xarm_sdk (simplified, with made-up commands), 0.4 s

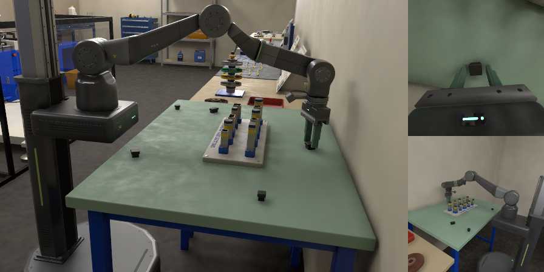R 813 -16 26, 0 0 -100, -33 94 0, 46. Base. Camera 664 -1194 431, -16 93 -33, 98 18 3
arm.set_servo_cartesian([813.5, -16.1, 26.4, -180.0, -0.1, -160.9])
arm.set_gripper_position(358)
base.move(0.0, 0.0, 0.0)

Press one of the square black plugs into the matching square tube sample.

arm.set_servo_cartesian([813.5, -16.4, 26.5, -180.0, -0.1, -160.7])
arm.set_gripper_position(3)
